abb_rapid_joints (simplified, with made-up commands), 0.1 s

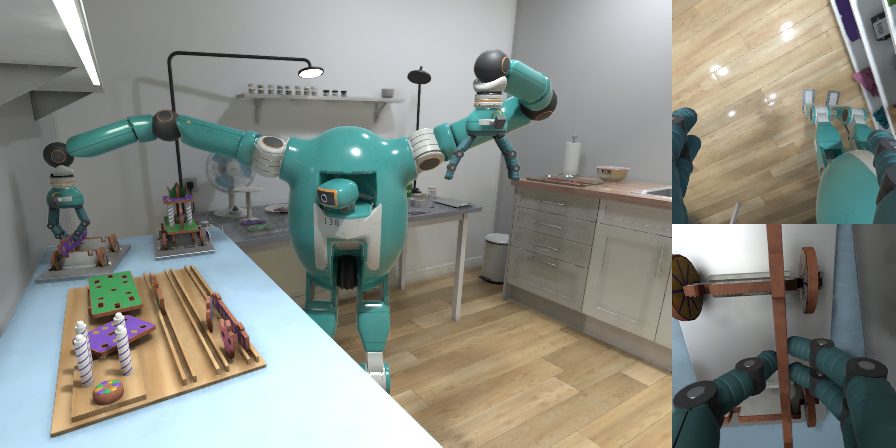R joints 75 115 -112 54 133 -70 16, 167 -808 93, -1 -3 -100, 31 -95 3, 3, tips 0 -11 145, 12 9 147, -12 9 147. L joints 138 99 -99 121 -57 100 -41, 316 313 299, 0 0 -100, 0 -100 0, 126, tips 0 75 145, 12 -74 147, -12 -74 147. Torso joints 477. Base. Camera 1250 3 414, -97 -3 -25, -3 100 0
T_ROB_R: MoveAbsJ [75.4,115.4,-111.6,54.4,133.0,-69.5,16.0], v10, fine, tool0;
T_ROB_R: g_MoveTo 3.4;
T_ROB_R: Set_thumb [0.0,-11.5,145.4];
T_ROB_R: Set_index [11.5,9.0,146.8];
T_ROB_R: Set_middle [-11.5,9.1,146.9];
T_ROB_L: MoveAbsJ [138.5,98.9,-98.8,120.9,-57.0,99.7,-40.8], v10, fine, tool0;
T_ROB_L: g_MoveTo 126.1;
T_ROB_L: Set_thumb [0.0,75.1,145.4];
T_ROB_L: Set_index [11.5,-74.0,146.6];
T_ROB_L: Set_middle [-11.5,-74.0,146.5];
Set_torso [476.5];
Set_base [0.0,0.0,0.0];

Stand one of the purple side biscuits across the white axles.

T_ROB_R: MoveAbsJ [74.7,114.6,-113.0,54.4,134.7,-68.1,15.4], v60, fine, tool0;
T_ROB_R: g_MoveTo 0.0;
T_ROB_R: Set_thumb [0.0,-3.1,141.8];
T_ROB_R: Set_index [11.5,2.3,144.0];
T_ROB_R: Set_middle [-11.5,2.3,144.1];
